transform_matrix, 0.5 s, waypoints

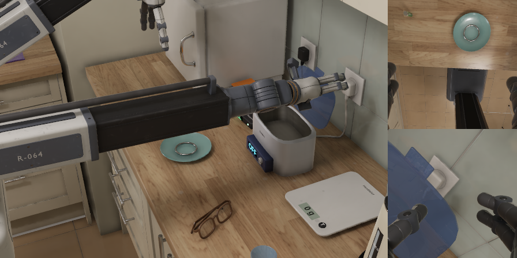R 963 -77 233, 92 28 -28, 40 -68 62, 59, tips 0 -39 145, 12 37 146, -12 37 146. L 602 204 342, 0 0 -100, 0 -100 0, 126, tips 0 75 145, 12 -74 147, -12 -74 147. Camera 242 -1069 903, 28 79 -55, 93 -36 -5
right matrix: 0.016 0.396 0.918 0.963 0.680 -0.678 0.280 -0.077 0.733 0.620 -0.280 0.233; gripper: 0.059; thumb: 0.000 -0.039 0.145; index: 0.012 0.037 0.146; middle: -0.012 0.037 0.146
left matrix: 1.000 -0.001 0.000 0.602 -0.001 -1.000 0.003 0.204 0.000 -0.003 -1.000 0.342; gripper: 0.126; thumb: 0.000 0.075 0.145; index: 0.012 -0.074 0.147; middle: -0.012 -0.074 0.147

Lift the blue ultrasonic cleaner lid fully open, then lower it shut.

right matrix: 0.043 0.430 0.902 0.960 0.641 -0.705 0.305 -0.079 0.767 0.565 -0.306 0.216; thumb: 0.000 -0.038 0.145; index: 0.012 0.038 0.146; middle: -0.012 0.038 0.146
left matrix: 1.000 -0.001 0.000 0.603 -0.001 -1.000 0.003 0.204 0.000 -0.003 -1.000 0.342
